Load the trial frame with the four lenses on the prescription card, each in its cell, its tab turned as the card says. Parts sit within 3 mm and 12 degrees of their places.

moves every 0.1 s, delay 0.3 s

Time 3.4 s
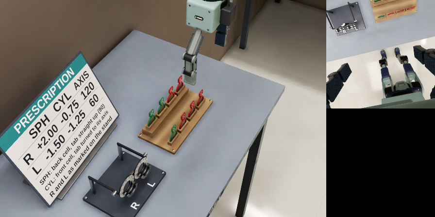C547 R516665433501600500551499586138e593588391

hold
B505502500
B517505500
B531509500
B538512500
B534511500
B519506500
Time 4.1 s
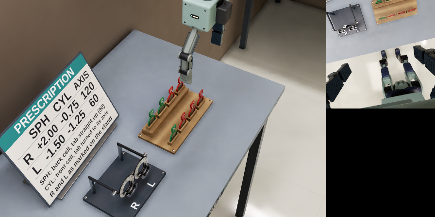C547 R510665435500600500551499586138e587588393

hold
hold
hold
hold
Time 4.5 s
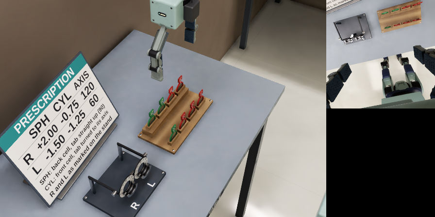C547 R499665437501600500551499586138e576588395

hold
hold
R499506504500499500460
R497513509500497500460
R495524516500489500460
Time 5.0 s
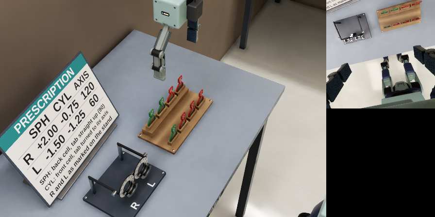C547 R500665437501600500551499586138e577588395

R494533522500480500460
R493539526500473500460
R493540526500470500460
R493538525501468501460
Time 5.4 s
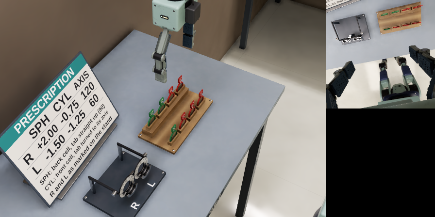C547 R499673442501600500540499592111e572591398

R494535524501468501460
R494535523501467500460
R493535523500467500500
R493536523500467501500
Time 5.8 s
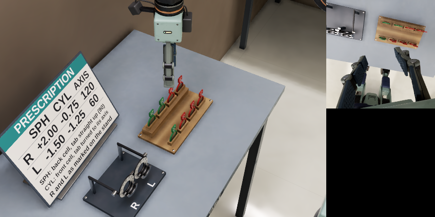C547 R496690453501600500495500600053e564596406

R494537524500468501500
R494539524501469500500
R494541525501469500500
R494538522500474501500
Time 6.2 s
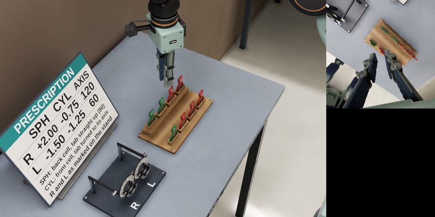C547 R493705463501600500449501586020e558604416

R495531518500481501500
R497522511501489501500
R498514506
R500506502
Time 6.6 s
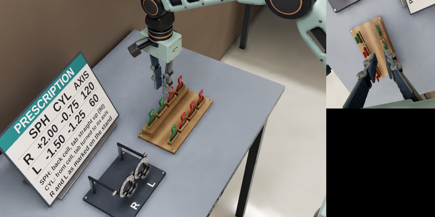C547 R491722473501600500418501558020e552614426

hold
R500500500
hold
R500501500
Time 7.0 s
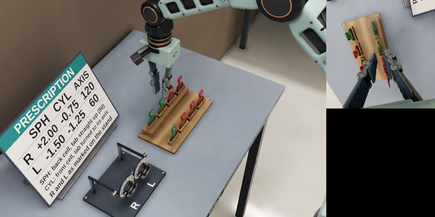C547 R490728475500600500415500552020e551615428

R500507498
R501514497499500500500
R500516497
R500513499
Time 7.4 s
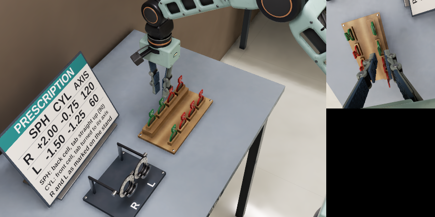C547 R490729475500600501415500552020e551616428

R500508500
R500506500
hold
hold
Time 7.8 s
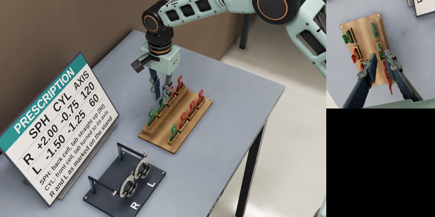C547 R490734474500600500415501552020e550618429

R500499500500500500480
hold
hold
R500500500
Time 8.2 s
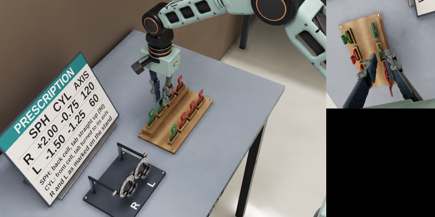C547 R490735474500600500415501552018e550619429

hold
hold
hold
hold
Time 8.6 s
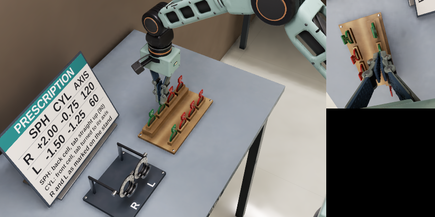C547 R490735474500600500415501552002e550618429

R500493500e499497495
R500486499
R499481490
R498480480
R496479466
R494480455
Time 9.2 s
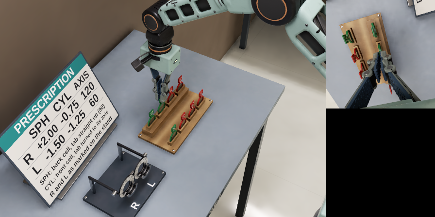C547 R490731474500600500415500552004e550616426

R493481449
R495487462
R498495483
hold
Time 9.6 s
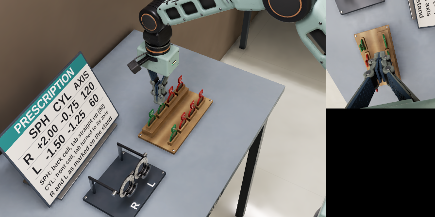C547 R488722458500600500415500552000e553607416

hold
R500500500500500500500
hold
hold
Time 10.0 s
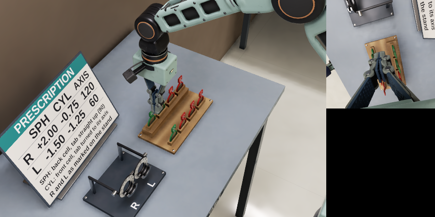C547 R487720451501600500415500552000e554606414

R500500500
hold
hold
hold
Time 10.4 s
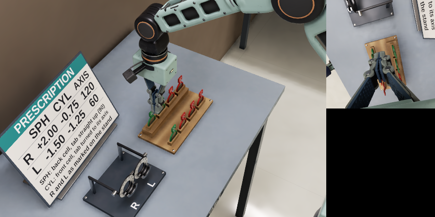C547 R487720451500600500415500552000e554606414

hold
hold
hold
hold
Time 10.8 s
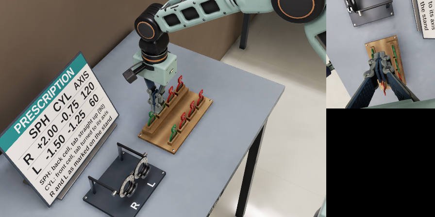C547 R487720451500600500415500552000e554606414

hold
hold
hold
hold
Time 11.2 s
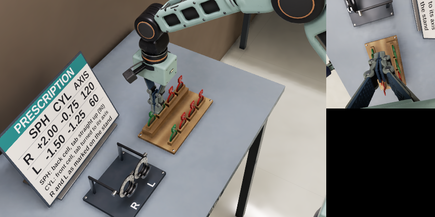C547 R487720451500600500415500552000e554606414

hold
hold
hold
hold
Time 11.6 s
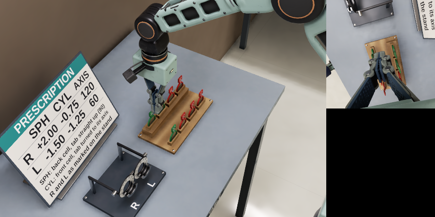C547 R487720451500600500415500552000e554606414

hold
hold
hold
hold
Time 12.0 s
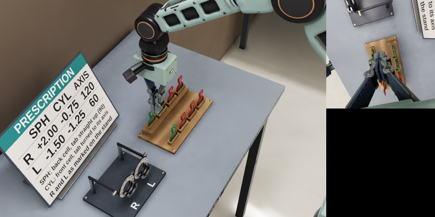C547 R487720451500600500415500552000e554606414

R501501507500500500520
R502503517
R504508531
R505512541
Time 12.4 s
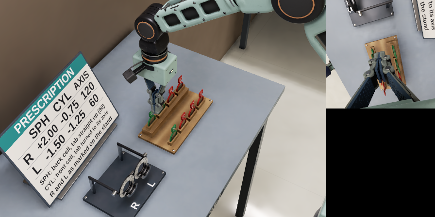C547 R487720451500600500415500552000e554606414

R505515542
R505516537
R503514523
R501511513501500500500
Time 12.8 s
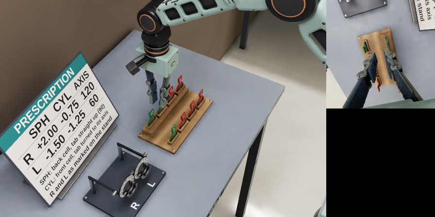C547 R489724465501600500415501552020e552612423

R500506504
R500502501
hold
hold
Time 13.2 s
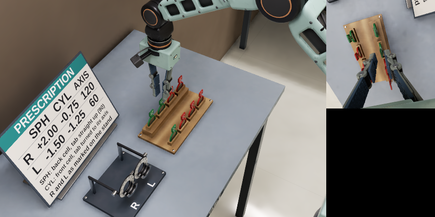C547 R490729474501600500415501552020e551616428

R500505500
R500510500
R500512500
R500510500500500501500
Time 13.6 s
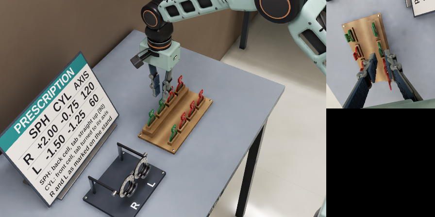C547 R490730474501600500415500552020e550616428

R501507499
R501504500
R500502500
hold
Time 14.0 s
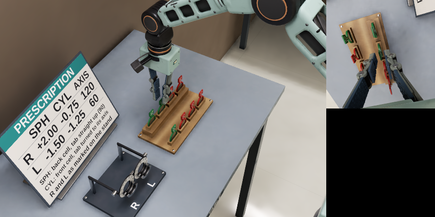C547 R490734474500600500415500552020e550618428

R500500500500500500480
hold
hold
hold
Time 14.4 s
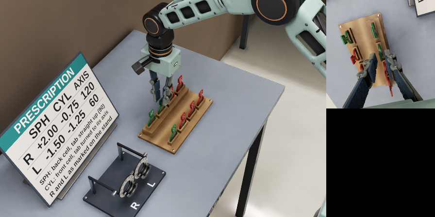C547 R490735474500600500415500552020e550618429

hold
hold
hold
hold
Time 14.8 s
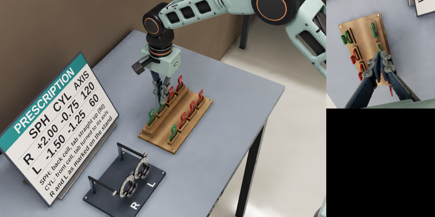C547 R490735474500600500415500552002e550618429

R500494500
R500487499
R499475496
R498466491
R497463480
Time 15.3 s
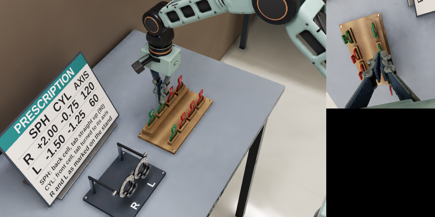C547 R490732474500600500415500552002e550617428

R496467468
R493474459
R492480454
R491486451e503487474
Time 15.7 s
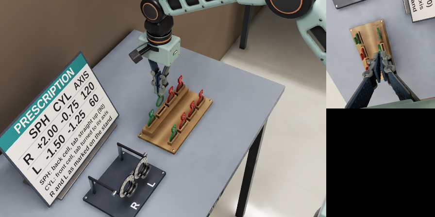C547 R489718466499600501415499552002e555608421

R492490452e501490475
R491494451
R490497450
R489500449
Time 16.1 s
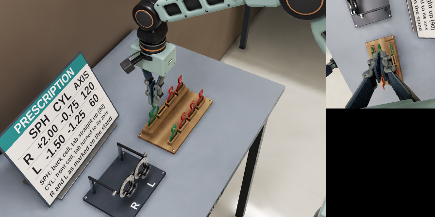C547 R485711445500600501415499552002e557602410

R490502451499500500500
R489505451
R488508452
R486513456
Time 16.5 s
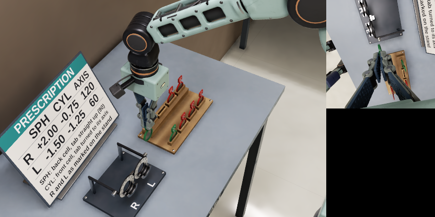C547 R481710424500600501415500552002e556600401

R485517460
R487519471
R488520481
R492515492
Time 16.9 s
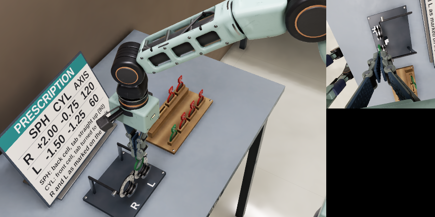C547 R475716404500600500415500552002e552603394

R494511498
hold
hold
hold
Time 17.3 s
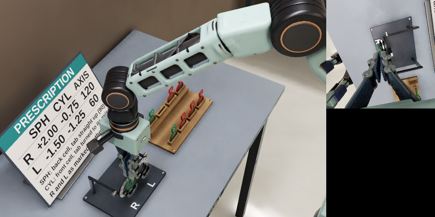C547 R471722399500600500415500552002e547607393

hold
R500501500
R499502501
R497503502
R497503503
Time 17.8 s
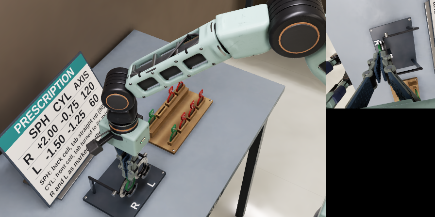C547 R471723399500600500415500552002e547608393

R497503502500500499500
R497503502
R497503502
R498504502
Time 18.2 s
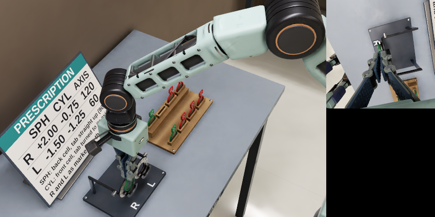C547 R470724400500600500415500552002e545609393

R499504501
R499505500
R500506500
R500506500
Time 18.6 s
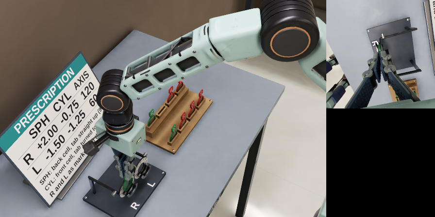C547 R469725401501600500415501552002e544611394

R500505500
R500505500
R500505500
hold
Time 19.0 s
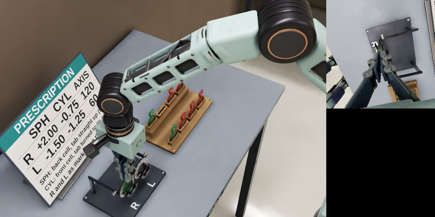C547 R469728401501600500415501552002e543612394

hold
R500501500500500500510
R500500500500500500506
hold
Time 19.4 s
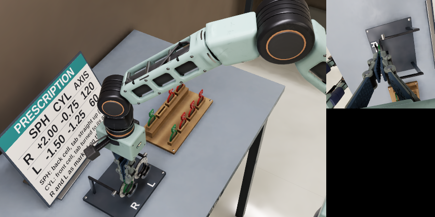C547 R469729401501600500415501552002e543612394

hold
hold
hold
hold
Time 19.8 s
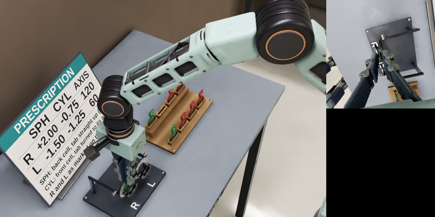C547 R469729401501600500415501552012e543612394

R500493500
R501488502
R507488511e508492501
R514493523500500500508
R520497535
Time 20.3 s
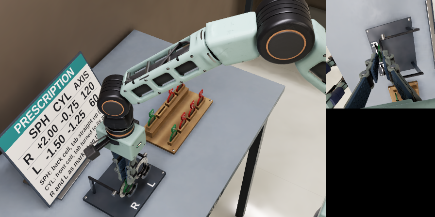C547 R469727401501600500415500552012e544611394

R525501542
R526504544
R525505544
R525506544
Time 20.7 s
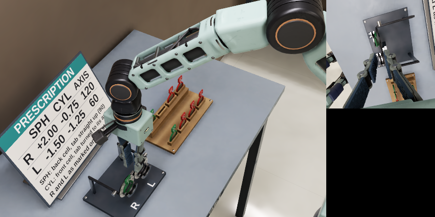C547 R476724413500600500415500552020e549606399

R526507544
R526507544
R526508544
R525509544
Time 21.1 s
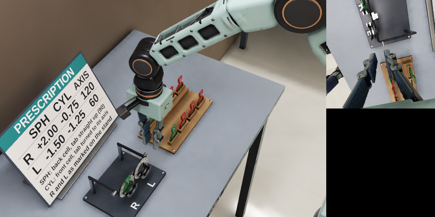C547 R487727432500600500415500552020e554604408

R524511541e504503518
R521511536e503504515
R518510530
R512509520
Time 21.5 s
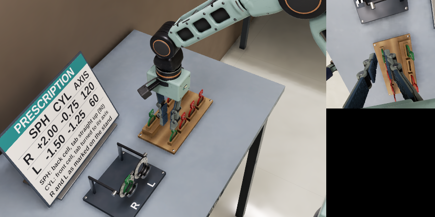C547 R498730451500600499415501552020e557605418

R506507512
R502504505
hold
hold
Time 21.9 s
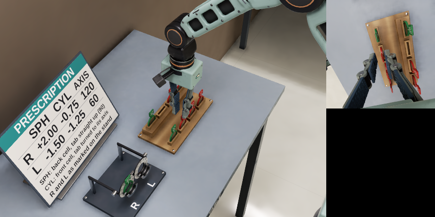C547 R505735462500600499415501552020e558607423

R500500499
hold
hold
R500505499
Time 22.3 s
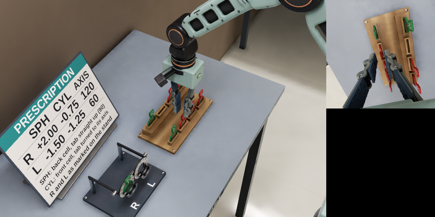C547 R505735463500600500415501552020e558607423

R500511499
R500512499
R499510500
R499506500
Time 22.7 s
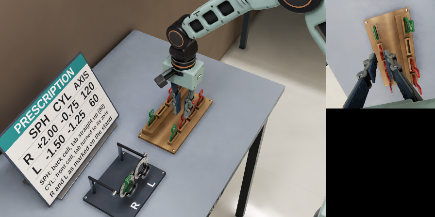C547 R505738462501600500415501552020e557608423

R500504500
R500502500
hold
R500500500500500500480
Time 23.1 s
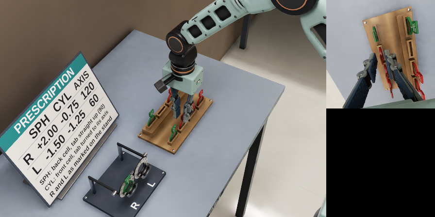C547 R505741462500600500415501552020e556609424

hold
hold
hold
hold
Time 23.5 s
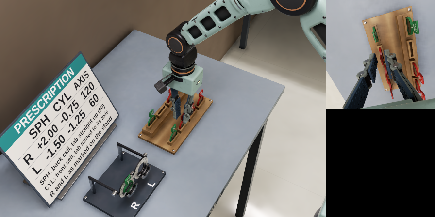C547 R505741462501600500415501552012e555609424

hold
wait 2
R500494500
R500486499
R499473497501500500500
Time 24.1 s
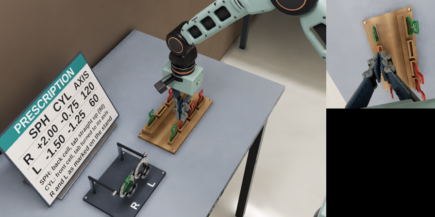C547 R505741462501600500415501552002e555609424

R497463493502500499500
R493458484504500497500
R488461474506500496500
R482467464507500495500
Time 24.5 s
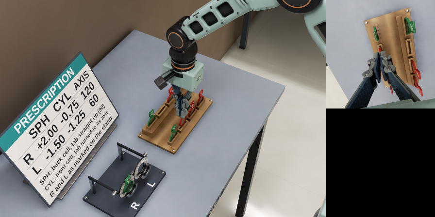C547 R505733461500600501415500552002e559604420

R480476458507500495500
R478485455508500494500
R478491454508500494500
R476496453508500495500e481509467
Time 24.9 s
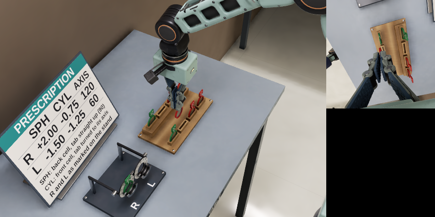C547 R499717449506599510415500552002e560599406

R476499453509500495500
R476502453509500494500
R476505454508500495500
R475508454508500495500
